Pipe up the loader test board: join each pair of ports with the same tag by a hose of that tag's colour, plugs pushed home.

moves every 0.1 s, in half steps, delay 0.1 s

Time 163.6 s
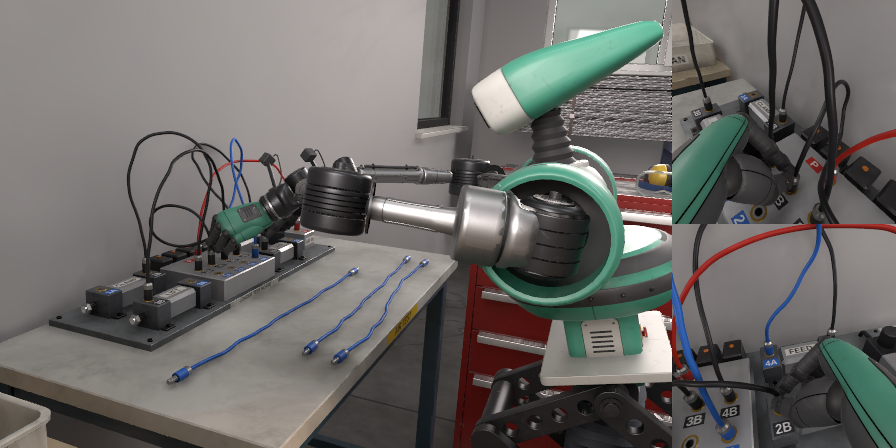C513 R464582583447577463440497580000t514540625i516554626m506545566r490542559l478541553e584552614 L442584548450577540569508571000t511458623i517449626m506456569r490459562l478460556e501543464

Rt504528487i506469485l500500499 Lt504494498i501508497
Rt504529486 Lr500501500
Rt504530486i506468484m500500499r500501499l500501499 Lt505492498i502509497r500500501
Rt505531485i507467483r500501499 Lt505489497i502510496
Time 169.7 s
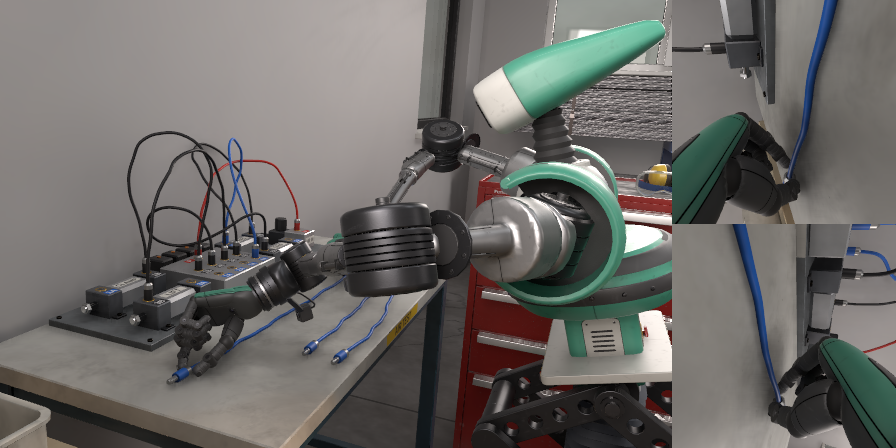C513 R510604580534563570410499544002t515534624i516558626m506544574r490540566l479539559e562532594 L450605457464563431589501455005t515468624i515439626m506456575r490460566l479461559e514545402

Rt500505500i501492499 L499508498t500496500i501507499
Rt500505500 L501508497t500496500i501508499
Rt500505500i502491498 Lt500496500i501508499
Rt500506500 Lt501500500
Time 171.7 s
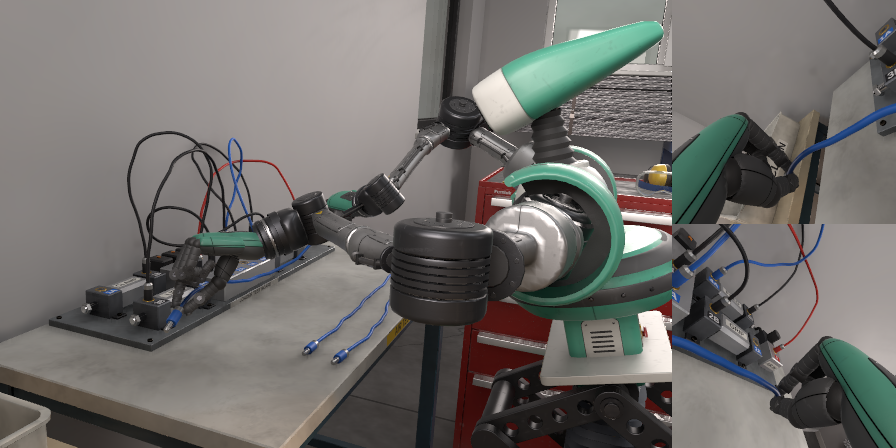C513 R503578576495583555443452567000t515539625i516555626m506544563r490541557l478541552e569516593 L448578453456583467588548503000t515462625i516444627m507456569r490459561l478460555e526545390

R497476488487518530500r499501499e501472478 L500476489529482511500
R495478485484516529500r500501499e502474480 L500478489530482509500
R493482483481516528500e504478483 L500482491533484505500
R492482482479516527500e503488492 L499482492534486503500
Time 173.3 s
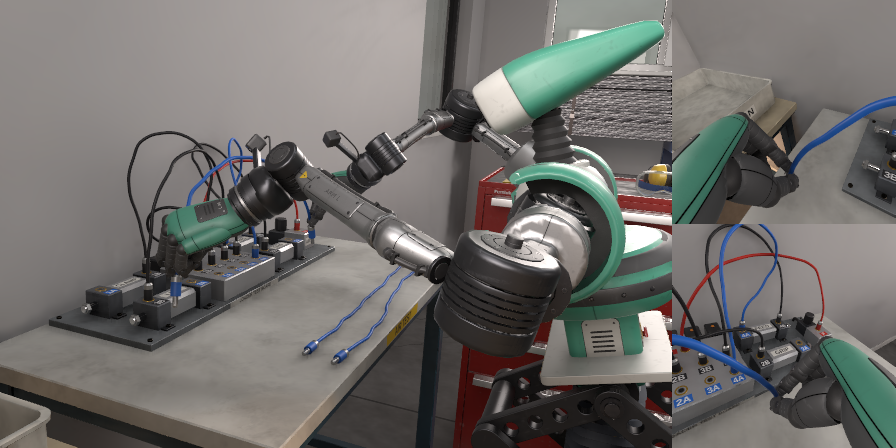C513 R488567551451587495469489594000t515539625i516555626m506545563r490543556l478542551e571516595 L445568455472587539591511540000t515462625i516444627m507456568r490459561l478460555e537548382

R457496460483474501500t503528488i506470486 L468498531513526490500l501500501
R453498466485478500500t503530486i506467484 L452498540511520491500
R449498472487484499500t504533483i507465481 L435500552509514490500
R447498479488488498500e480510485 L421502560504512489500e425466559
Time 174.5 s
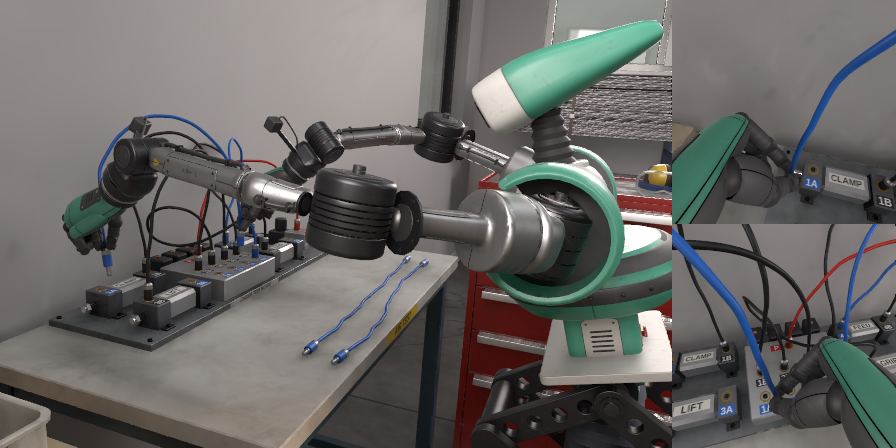C513 R454568534457581461442509581000t516538625i517554626m506544566r490542559l479541553e557528585 L404571493501580560599491510000t515462625i516444627m507456570r490459562l479460556e502540425

R467526499503500516500t501514495i502485495 L478530540513498516500
R476526500504500514500t501515495i503483494 L487526530510498513500
R487520501t501517494i503482493 L494520516506498508500
R496514502500500504500t501518494i503481493m500500499r500500498l501500499 L499514507
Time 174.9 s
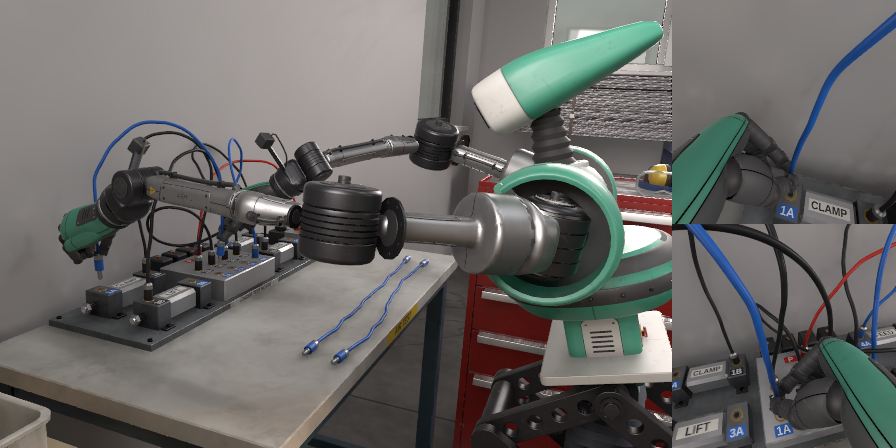C513 R447575534449577462441500580000t516538625i517554626m506544568r490541561l478540555e554531583 L400577502492574567599501511000t515462625i516444627m507456570r490459562l479460556e501544427

Rm500500497l500501498 L499506503501500502500m500500499
Rr500501497 Lr500500499l500500499
Rm500500497r500501497l500501498 Lm500500498
Rm500501498
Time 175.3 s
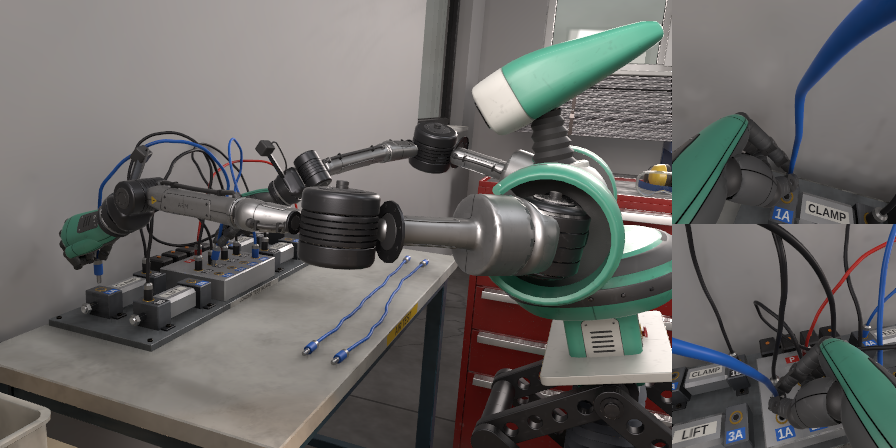C513 R446575534448576462441500581000t517539625i519554626m506544565r490542558l478541553e555532584 L399578502492573568599501511000t515462625i516444627m507456569r490459561l478460555e501544427

Rm500501498r499501498l500500498
L502498499
hold
hold
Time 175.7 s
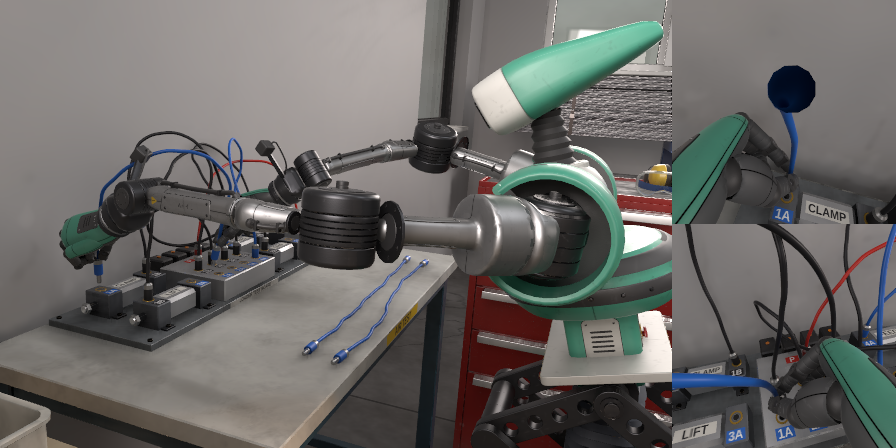C513 R446575534448576462441500581000t517539625i519554626m506545563r489543556l478541551e555532584 L399578502492573568599501511000t515462625i516444627m507456568r490459561l478460555e501544427

hold
hold
Rm500500499
hold
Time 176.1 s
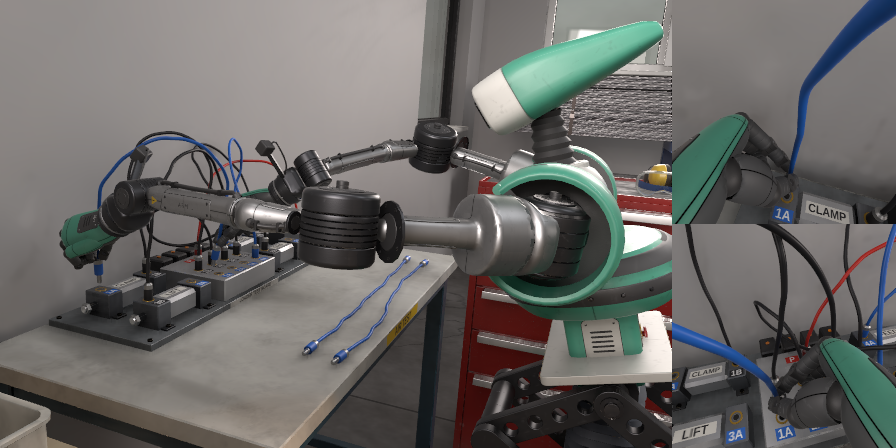C513 R446575534448576462441500581000t517539625i519554626m506545563r489543556l478541551e555532584 L399578502492573568599501511000t515462625i516444627m507456568r490459561l478460555e501544427

hold
R500502500497500493500 L501502502
R499504503492500486500 L501504502498500501500
R497504503489502481500 L503506503496500502500
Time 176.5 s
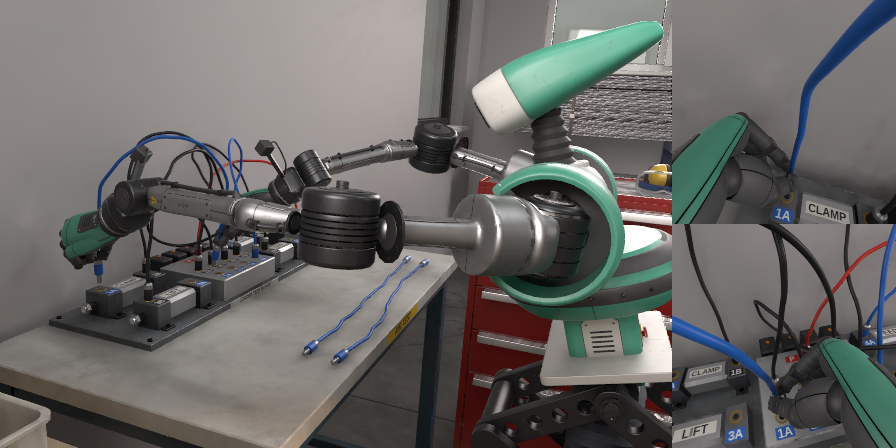C513 R446576535452578460441505580000t517539625i519554626m506545562r489543556l478541551e554533583 L399579502492574567599502511000t515462625i516444627m507456568r490459561l478460555e501544427

R499506503487502480500 L504506505494500502500
R499506503488500481500 L502506504
R500506504491500484500e493502490 L502506504496500500500
R501502502493500490500
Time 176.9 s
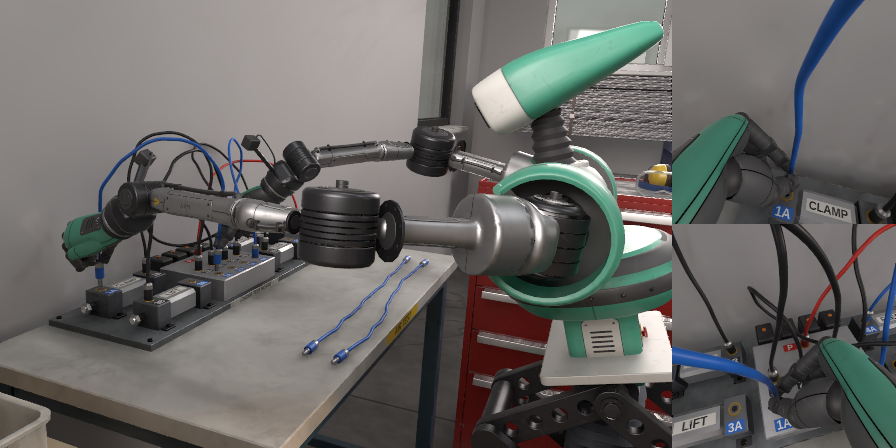C513 R446577535462580454443519580000t517539625i519554626m506545562r489543556l478541551e553534581 L400580503491575565599503511000t515462625i516444627m507456568r490459561l478460555e501544428

L502500499
hold
hold
hold
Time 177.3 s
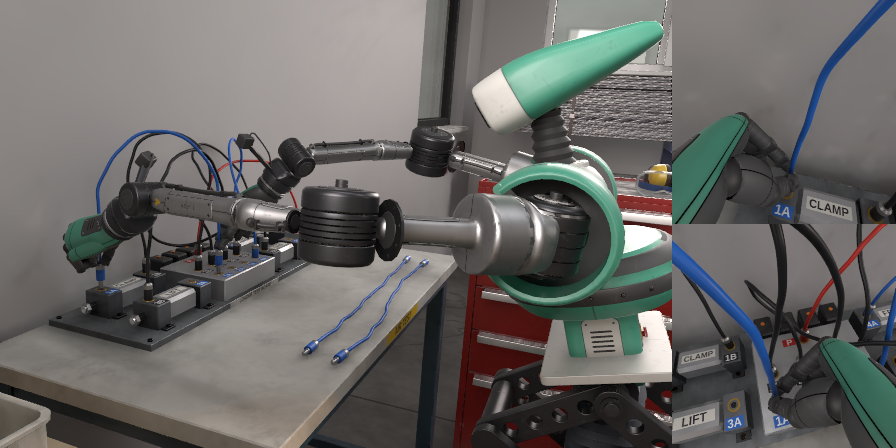C513 R447577535464580452444522579000t517539625i519554626m506545562r489543556l478541551e553534581 L400581503491576564599503511000t515462625i516444627m507456568r490459561l478460555e501544428

hold
hold
hold
hold
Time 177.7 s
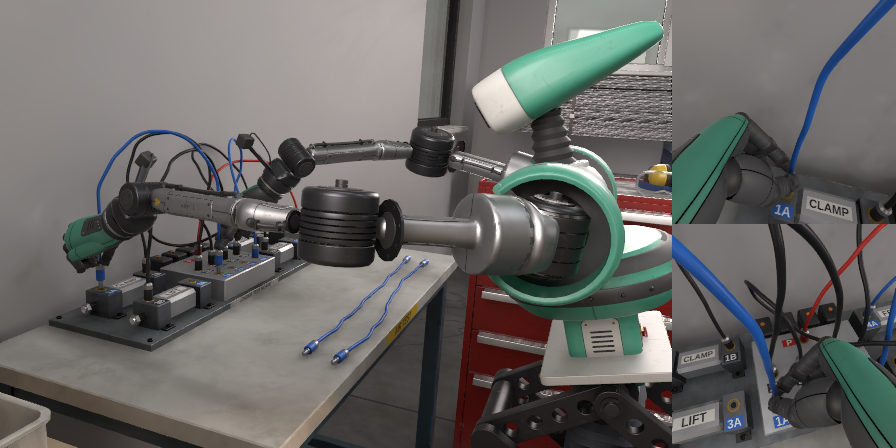C513 R447577535464580452444522579000t517539625i519554626m506545562r489543556l478541551e553534581 L400580503491576564599503511000t515462625i516444627m507456568r490459561l478460555e501544428

hold
hold
R502500499 L500498500
R504500498
R502502499 L500500500
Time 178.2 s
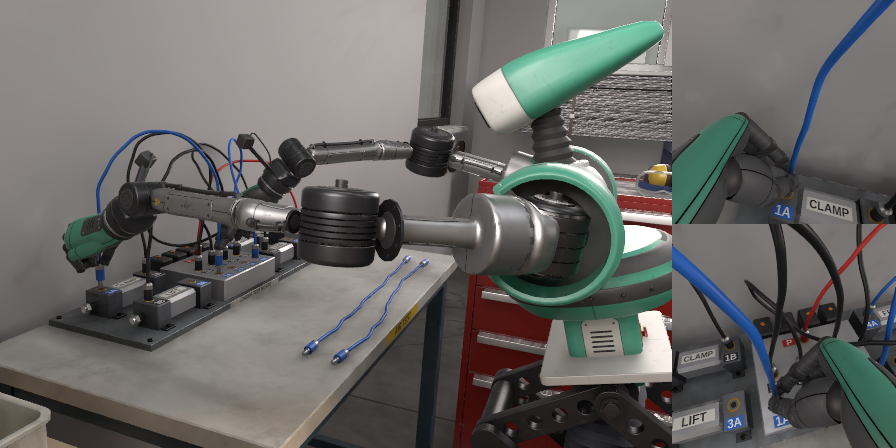C513 R447578535464580452444522579000t517539625i519554626m506545562r489543556l478541551e553534581 L400580503491576564599503511000t515462625i516444627m507456568r490459561l478460555e501544428

R500502500 L500502500
R498504501 L500504500
R498502501 L500504500
R500504500 L500504500
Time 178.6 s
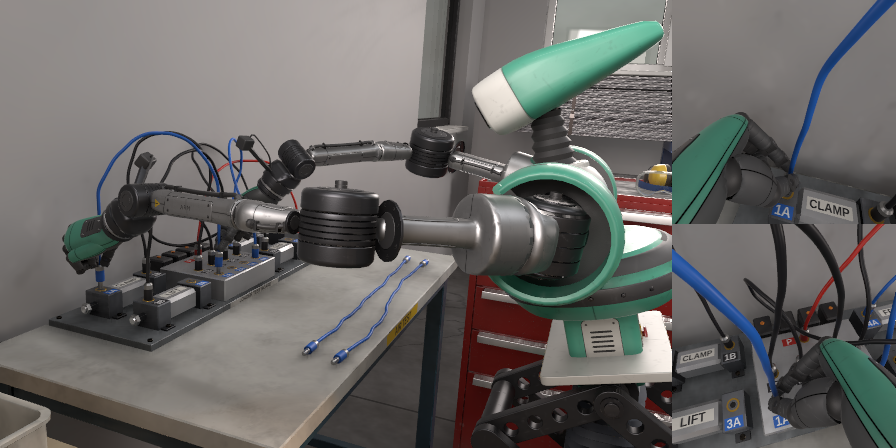C513 R446579535464580452444522579000t517539625i519554626m506545562r489543556l478541551e552535581 L400581503491576564599503511000t515462625i516444627m507456568r490459561l478460555e501544428

R502506499 L502506499
R502508499 L502508499
R502510499 L500510500
Rt500521492i501478491
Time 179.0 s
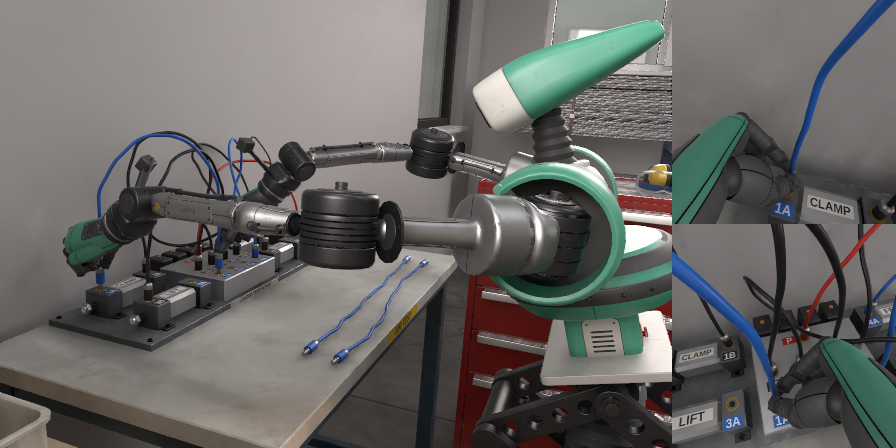C513 R447579535463580452443522579000t517539625i519554626m506545562r489543556l478541551e552535581 L400582503491576565599503511000t516462625i516444626m507456568r490459561l478460555e501545428

Rt501524490i502475489
Rt501527488i503472487 Lm500500501
Rt502529487i505470485
Rt503532485i506467483 Lr500500501l501500501
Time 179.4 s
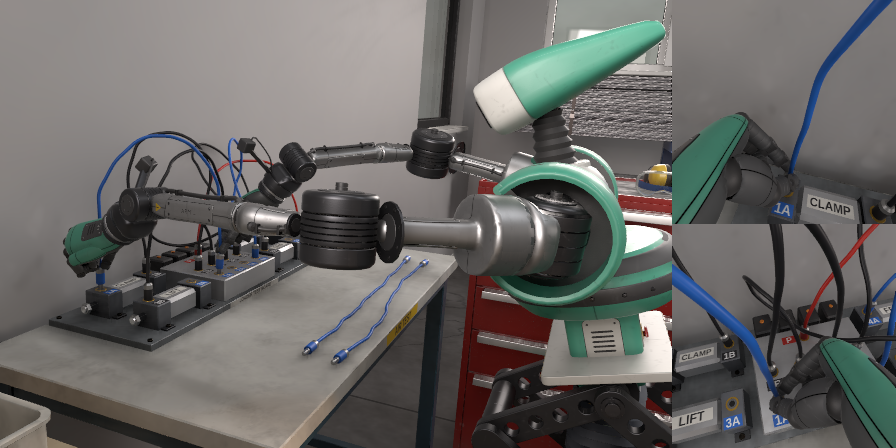C513 R447579535463580452443522579000t515539625i516554626m506545562r489543556l478541551e553535581 L400582503491576565599503511000t516462625i516444626m507456569r490459561l478460555e501545428

Rt504533484i507466482 Lm500500501
hold
R499508498502498499500
R499508498509498505500 L500508500
